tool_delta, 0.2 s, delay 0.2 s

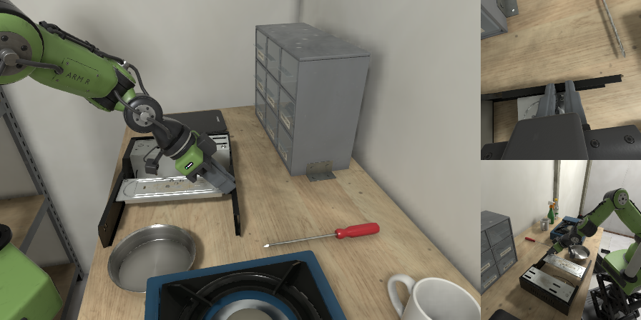R -38 398 537, 64 77 7, 11 0 -99, 13. Camera 1335, -1 54 84, 100 2 0

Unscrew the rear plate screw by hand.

R500501500476500528500
